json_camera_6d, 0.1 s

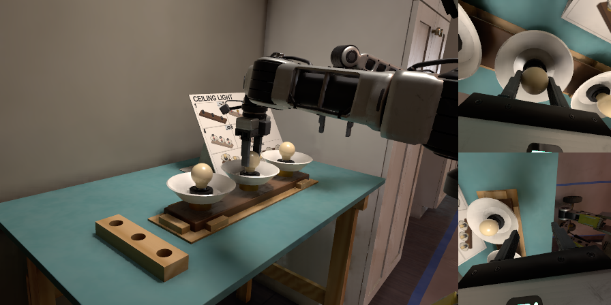R 309 -65 986, -6 97 25, 86 18 -48, 66. L 60 20 934, -5 97 26, 54 -19 82, 50. Base. Camera 367, 6 -97 -25
{"right": {"position": [0.309, -0.065, 0.986], "rotation": [0.509, -0.189, 0.840, 0.859, 0.176, -0.481], "gripper": 0.066}, "left": {"position": [0.060, 0.020, 0.934], "rotation": [-0.840, -0.183, 0.511, 0.540, -0.186, 0.821], "gripper": 0.050}, "base": [0.000, 0.000, 0.000]}

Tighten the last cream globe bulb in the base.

{"right": {"position": [0.309, -0.065, 0.986], "rotation": [0.509, -0.189, 0.840, 0.859, 0.176, -0.481], "gripper": 0.066}, "left": {"position": [0.060, 0.020, 0.934], "rotation": [-0.836, -0.184, 0.517, 0.546, -0.184, 0.817], "gripper": 0.066}, "base": [0.000, 0.000, 0.000]}
